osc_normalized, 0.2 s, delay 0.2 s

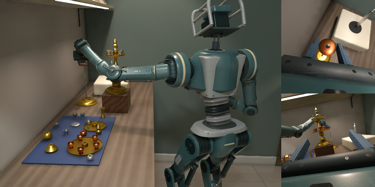R 305 74 212, 46 80 38, 87 -50 1, 110. L 581 616 280, 73 -13 -67, -17 -98 0, 47. Base. Camera -1004 775 577, 90 -32 -31, -33 -94 0

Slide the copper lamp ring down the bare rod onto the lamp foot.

[0.000, 0.000, 0.000, 0.000, 0.000, 0.000, -1.00, 0.000, 0.000, -0.235, 0.000, 0.000, 0.000, 0.33, 0.000, 0.000, 0.000]
